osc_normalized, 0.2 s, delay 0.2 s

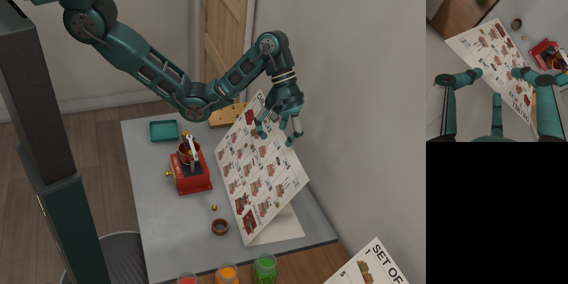R 404 -368 326, -1 0 -100, 2 100 0, 61, tips 0 -39 152, 33 19 153, -33 19 153. Base. Camera -240 -902 1025, 46 58 -67, 80 -60 3

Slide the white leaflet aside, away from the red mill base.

[0.000, 0.000, 0.000, 0.000, 0.000, 0.000, 0.18, 0.000, 0.000, 0.000, 0.000, 0.000, 0.000, 0.000, 0.000, 0.000, 0.084, 0.001, 0.060]
